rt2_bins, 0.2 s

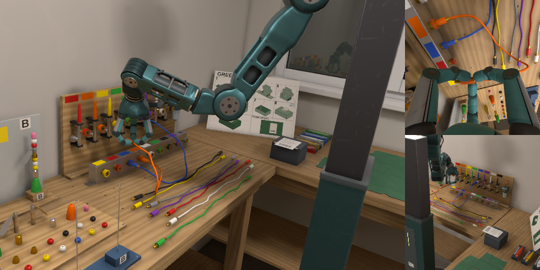R 484 145 987, -2 0 -100, -62 78 2, 10, tips 0 -13 135, 9 5 136, -14 8 136. Base. Camera -167 1000 1403, 42 -85 -32, -88 -47 10

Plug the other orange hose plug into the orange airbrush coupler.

0 153 131 141 128 129 143 255 128 128 128 128 128 128 128 128 128 128 128 128
